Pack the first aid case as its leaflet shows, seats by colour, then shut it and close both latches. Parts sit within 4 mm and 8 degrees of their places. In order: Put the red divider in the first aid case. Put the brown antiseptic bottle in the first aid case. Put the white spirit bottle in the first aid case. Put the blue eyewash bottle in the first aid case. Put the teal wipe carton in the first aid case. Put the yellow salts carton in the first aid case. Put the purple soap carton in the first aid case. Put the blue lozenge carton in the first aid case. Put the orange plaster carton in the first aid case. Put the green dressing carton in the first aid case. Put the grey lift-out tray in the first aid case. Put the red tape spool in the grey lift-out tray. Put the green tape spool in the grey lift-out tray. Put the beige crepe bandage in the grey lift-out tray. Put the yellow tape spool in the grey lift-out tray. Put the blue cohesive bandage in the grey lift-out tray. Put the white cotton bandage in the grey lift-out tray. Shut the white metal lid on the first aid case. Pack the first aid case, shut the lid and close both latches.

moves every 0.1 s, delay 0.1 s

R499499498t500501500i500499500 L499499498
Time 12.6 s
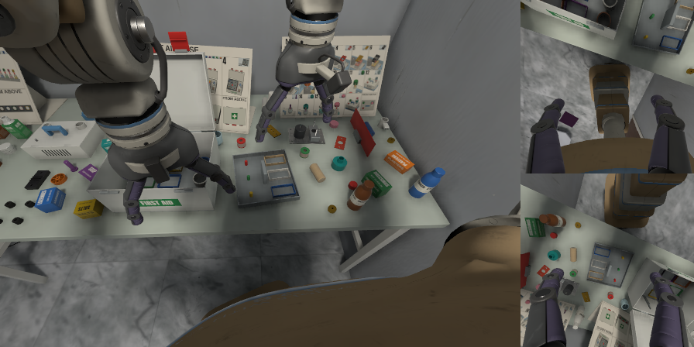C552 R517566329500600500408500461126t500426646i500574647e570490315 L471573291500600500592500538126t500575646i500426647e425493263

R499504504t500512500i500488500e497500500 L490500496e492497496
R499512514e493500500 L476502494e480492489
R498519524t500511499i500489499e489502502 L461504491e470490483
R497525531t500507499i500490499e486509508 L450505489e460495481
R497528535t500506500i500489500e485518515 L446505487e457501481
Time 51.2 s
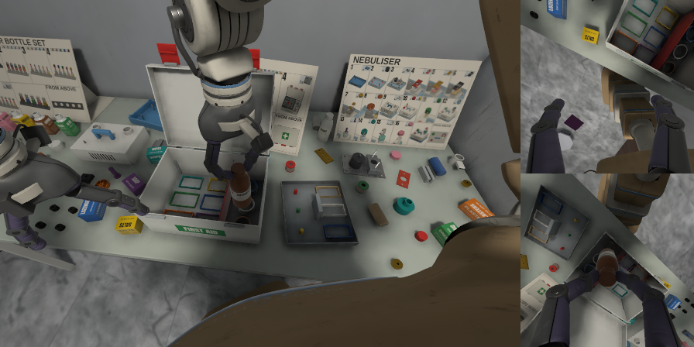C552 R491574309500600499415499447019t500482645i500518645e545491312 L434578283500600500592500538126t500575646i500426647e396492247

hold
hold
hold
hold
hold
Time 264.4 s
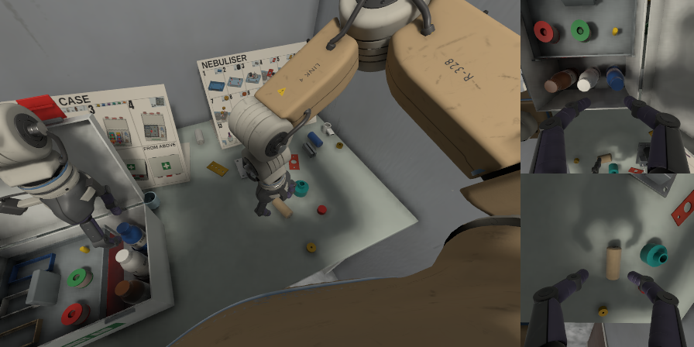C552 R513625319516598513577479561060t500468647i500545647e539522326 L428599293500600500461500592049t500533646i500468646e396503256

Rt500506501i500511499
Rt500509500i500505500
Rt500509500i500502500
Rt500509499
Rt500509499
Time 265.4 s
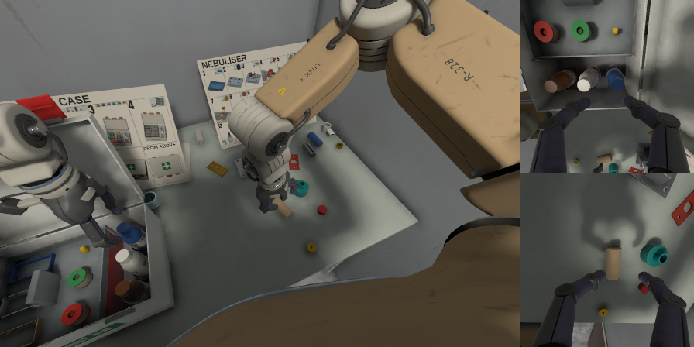C552 R513625319516598513577479561047t500492645i500556647e539522326 L428599293500600500461500592049t500533646i500468646e396503256

R500508499
R499517498500499500500
R499520499
R500520499
R501517499
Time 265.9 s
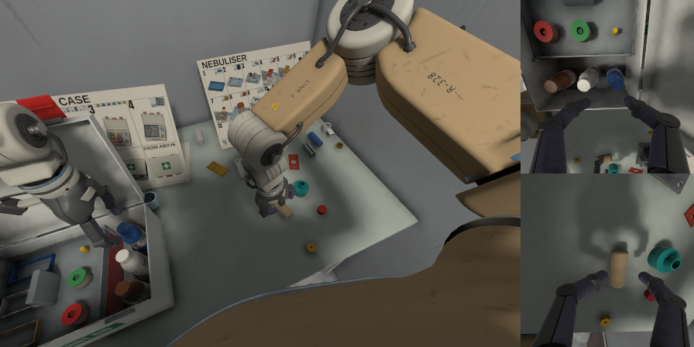C552 R512634319516598513576479561046t500493645i500556647e536529326 L428599293500600500461500592049t500533646i500468646e396503256

R501513499
R501507499
hold
hold
hold
hold
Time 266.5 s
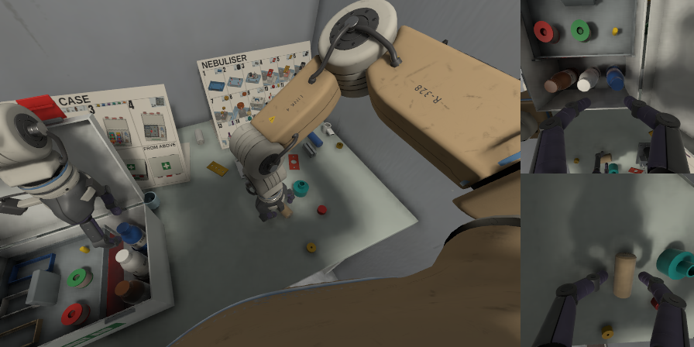C552 R512638319516598513576479561046t500493645i500556647e535532326 L428599293500600500461500592049t500533646i500468646e396503256

hold
R501498500
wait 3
Rt500512493i500489500
hold
Rt500510494i500490500
Ri500496500
Rt500502499i500497500
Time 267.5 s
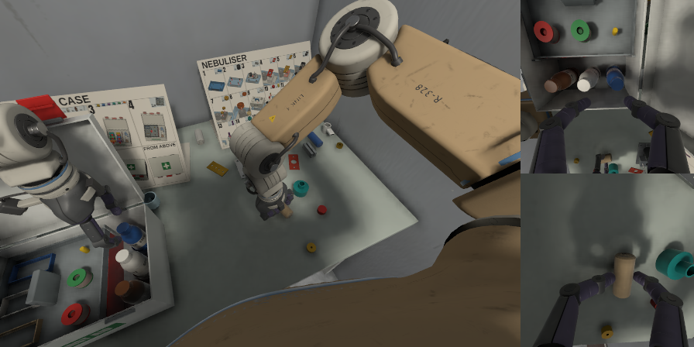C552 R512638319516598513576479561025t500504639i500546647e536532326 L428599293500600500461500592049t500533646i500468646e396503256

Ri500495500
Rt500502500i500493499
Ri500491499
Rt500502500i500491499
Rt500503499i500491499
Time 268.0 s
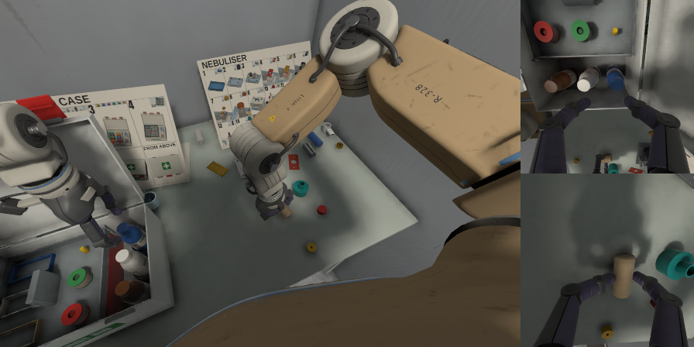C552 R512638319516598513576479561024t500504640i500545646e536532326 L428599293500600500461500592049t500533646i500468646e396503256

hold
hold
R501484499
R500468499
R500462499500504501500
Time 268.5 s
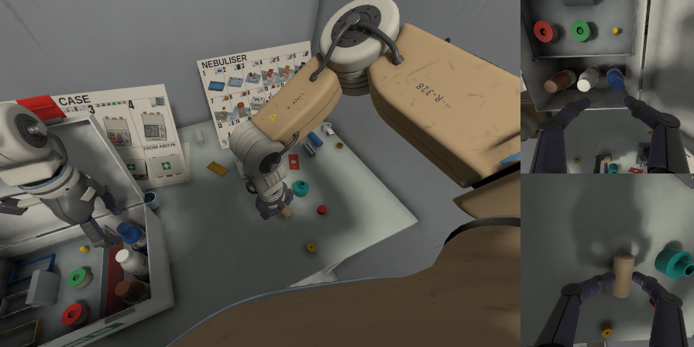C552 R512633319516598513576479561023t500504640i500544646e537527326 L428599293500600500461500592049t500533646i500468646e396503256

R501464499500509501500
R501471499500514502500
R501477499499517502500
R501480500499518502500
R500481500500518502500
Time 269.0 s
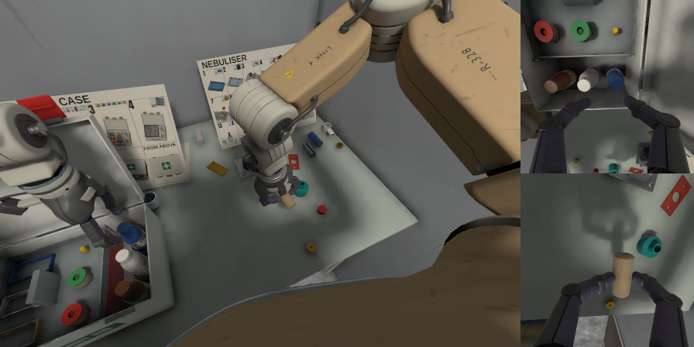C552 R512618319515598510588482543023t500504641i500544646e543517326 L428599293500600500461500592049t500533646i500468646e396503256

R500481499500518502500
R501481499499519502500e509487498
R500480500499519502500e507483495
R498480500499519501500e504485495
R496481500499518501500
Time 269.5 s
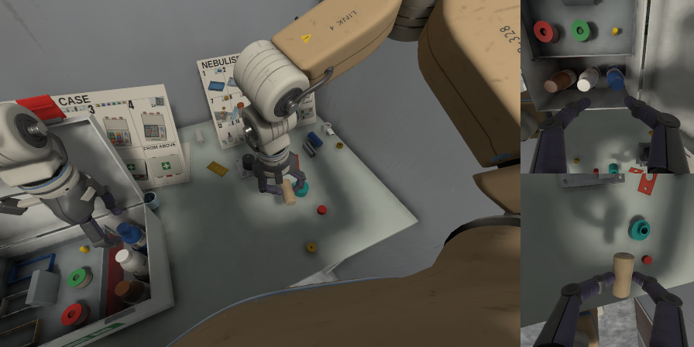C552 R512608319514599504598486511023t500504641i500544646e548510325 L428599293500600500461500592049t500533646i500468646e396502256

R494482500499519501500
R491485501499518501500
R488487501499518500500
R486489500499518500500e490495495
R485491501499519500500e488493493
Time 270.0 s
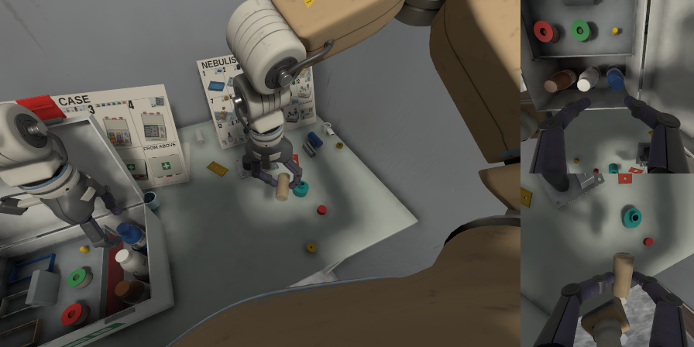C552 R507600320513599497597487477023t500504641i500544646e547507323 L428599293500600500461500592049t500533646i500468646e396503256

R483494501499519500500e486497494
R483496502499519500500
R483497502499518500500
R483498501499518500500
R483498501500518499500
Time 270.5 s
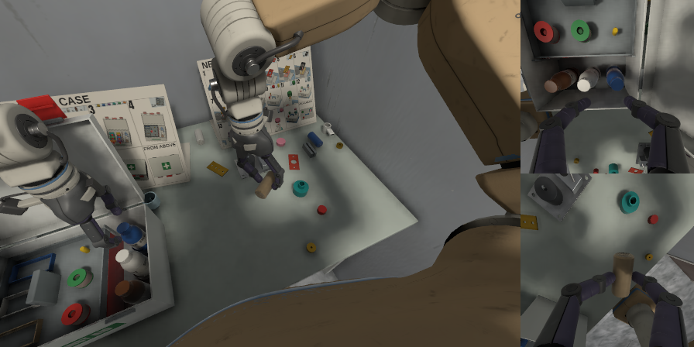C552 R498598321511599491583486446023t500504641i500544646e540508321 L428599293500600500461500592049t500533646i500468646e396503256

R483498501499518499500e482505494
R482498502499519499500e481502492
R483498502499518499500e482503492
R483498502499518499500
R483499502499519498500
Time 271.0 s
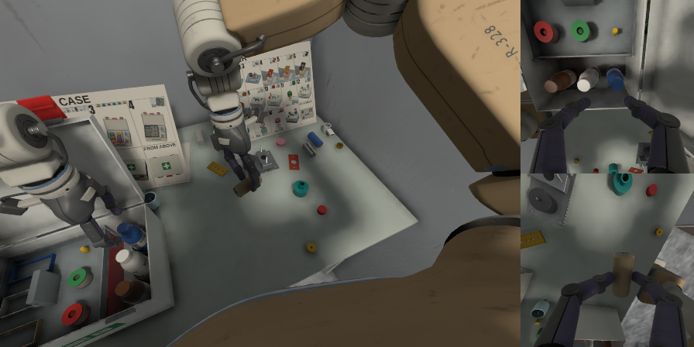C552 R488598322510598485560482422023t500504641i500544646e531510318 L428599293500600500461500592049t500533646i500468646e396503256

R483498501499519498500
R484499500499517498500
R491499500500510499500
hold
hold
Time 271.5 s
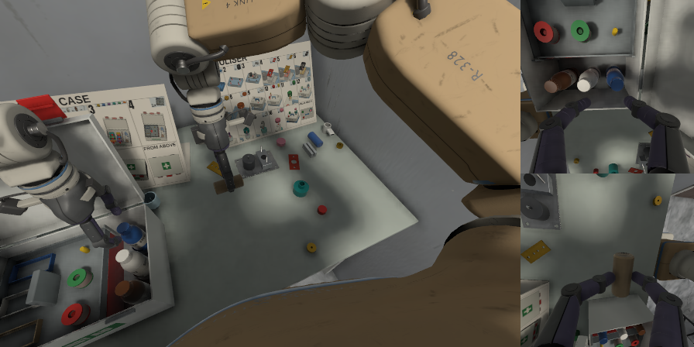C552 R480597323509598481536479409023t500504641i500543646e524513314 L428599293500600500461500592049t500533646i500468646e397503256

hold
hold
hold
R503499499
hold
